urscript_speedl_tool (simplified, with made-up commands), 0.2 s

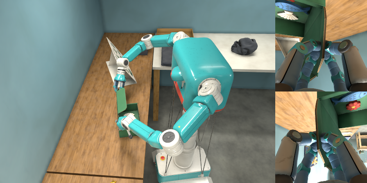R -183 1099 1215, -19 73 -66, 53 -49 -69, 5, tips 0 -10 121, 5 0 123, 0 8 122, -8 0 122. L -149 1100 920, -33 74 59, -35 49 -80, 4, tips 0 9 122, 6 0 122, 0 -9 122, -6 0 123. Base. Camera 2102, -3 67 74, 100 4 0

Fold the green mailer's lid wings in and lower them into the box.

right: speedl(in_tool([0.024, 0.023, 0.006, 0.30, -0.36, 0.47]), a=5)
right: rq_move(255)
right: set_thumb([0.000, -0.005, 0.008])
right: set_index([0.000, 0.000, 0.000])
right: set_middle([0.000, 0.000, 0.000])
right: set_ring([0.000, 0.000, 0.000])
left: speedl(in_tool([0.028, -0.025, 0.003, -0.32, -0.34, -0.44]), a=5)
left: rq_move(255)
left: set_thumb([0.000, 0.000, 0.000])
left: set_index([0.000, 0.000, -0.005])
left: set_middle([0.000, 0.000, 0.000])
left: set_ring([0.000, 0.000, 0.005])
set_base([0.000, 0.000, 0.00])
